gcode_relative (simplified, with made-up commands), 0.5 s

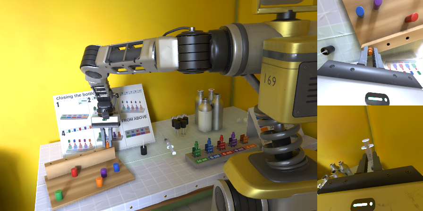R 539 -291 1045, 100 0 -2, 0 -100 0, 15. L 402 500 829, -21 3 -98, 11 99 0, 15. Base. Camera -532 367 1293, 94 -9 -31, -11 -99 -4

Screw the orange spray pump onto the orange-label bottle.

T1 G91 G1 X0.0 Y0.0 Z0.0 A0.0 B0.0 C0.0 S0.0
T2 G91 G1 X0.0 Y0.0 Z0.0 A0.0 B0.0 C0.0 S8.1
